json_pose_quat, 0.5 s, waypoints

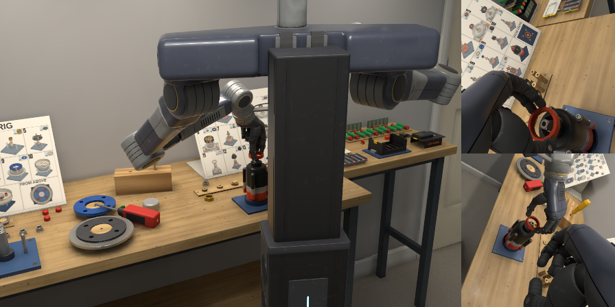R 477 -191 305, -1 -1 -100, -9 100 0, 7, tips 18 31 106, 18 63 108, 6 44 74, -10 40 66, -21 39 59. L 458 15 177, -2 -1 -100, -90 43 1, 40, tips 15 -17 124, 23 -73 125, 6 -73 125, -10 -42 56, -22 -41 51. Base. Camera -1024 219 743, 93 -8 -36, -9 -100 -2
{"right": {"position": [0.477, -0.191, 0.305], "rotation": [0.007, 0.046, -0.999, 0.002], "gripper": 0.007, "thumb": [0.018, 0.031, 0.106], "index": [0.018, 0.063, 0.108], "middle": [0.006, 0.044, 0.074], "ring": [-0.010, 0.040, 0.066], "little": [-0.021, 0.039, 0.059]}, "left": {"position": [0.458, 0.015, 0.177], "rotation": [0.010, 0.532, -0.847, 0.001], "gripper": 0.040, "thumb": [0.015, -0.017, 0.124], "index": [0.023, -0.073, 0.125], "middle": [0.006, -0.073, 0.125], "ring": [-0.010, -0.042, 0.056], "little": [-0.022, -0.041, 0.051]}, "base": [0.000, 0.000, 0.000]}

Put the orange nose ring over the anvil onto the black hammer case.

{"right": {"position": [0.477, -0.190, 0.305], "gripper": 0.008, "thumb": [0.018, 0.030, 0.107], "index": [0.018, 0.062, 0.108], "middle": [0.006, 0.043, 0.074]}, "left": {"position": [0.458, 0.014, 0.152], "rotation": [0.012, 0.532, -0.847, 0.000], "gripper": 0.026, "thumb": [0.016, -0.029, 0.123], "index": [0.023, -0.067, 0.124], "middle": [0.006, -0.067, 0.124], "ring": [-0.010, -0.041, 0.057], "little": [-0.021, -0.040, 0.052]}}
